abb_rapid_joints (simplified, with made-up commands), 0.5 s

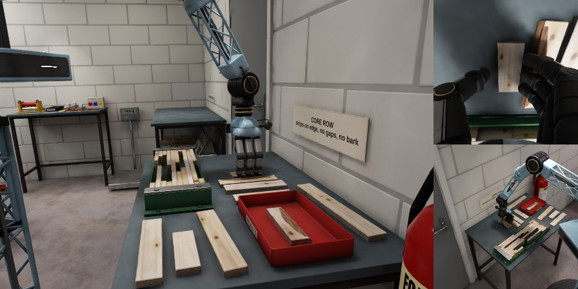R joints -32 67 5 82 -15 33 110, 683 416 37, 2 -6 -100, 44 -89 6, 51, tips 0 -38 176, 30 36 178, 0 36 178, -30 36 178. Torso joints 709. Camera 855 -524 336, -27 94 -22, 96 27 -3
MoveAbsJ [-31.9,67.0,4.7,81.8,-14.8,32.9,110.1], v10, fine, tool0;
g_MoveTo 51.0;
Set_thumb [0.0,-38.4,175.7];
Set_index [30.3,36.1,178.0];
Set_middle [0.0,35.9,178.0];
Set_ring [-30.3,35.9,178.1];
Set_torso [708.7];

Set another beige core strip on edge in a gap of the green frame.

MoveAbsJ [-34.3,68.1,4.5,80.5,-14.4,33.1,111.5], v60, fine, tool0;
g_MoveTo 51.4;
Set_thumb [0.0,-38.3,175.7];
Set_index [30.3,36.2,177.9];
Set_middle [0.0,35.7,178.0];
Set_ring [-30.3,35.5,178.0];
